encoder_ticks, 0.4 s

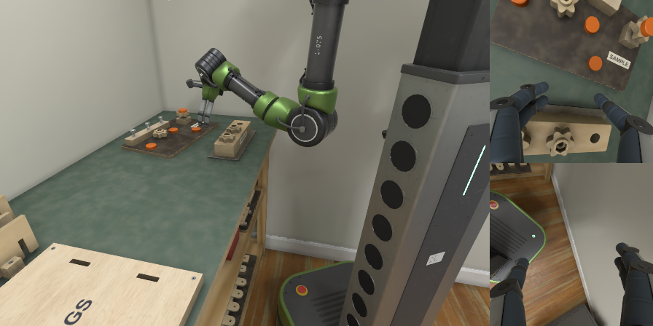R joints 7 -47 126 17 -91 29, 196 -211 767, 38 -11 -92, 69 -63 36, 126, tips 0 -75 146, 12 74 147, -12 74 147. L joints 37 -6 121 38 -75 117, 468 423 922, 30 16 -94, 89 -41 21, 68, tips 0 43 146, 12 -42 146, -12 -42 147. Torso joints 642. Base. Camera -505 572 1241, 85 -26 -47, -29 -96 0
2122,1516,3480,2245,1018,2378,126,0,-75,146,12,74,147,-12,74,147,2472,1977,3425,2484,1191,3382,68,0,43,146,12,-42,146,-12,-42,147,642,0,0,2048

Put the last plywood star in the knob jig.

2122,1516,3480,2245,1018,2378,126,0,-75,146,12,74,147,-12,74,147,2534,2151,3238,2454,1195,3423,69,0,43,146,12,-43,146,-12,-43,147,642,0,0,2048
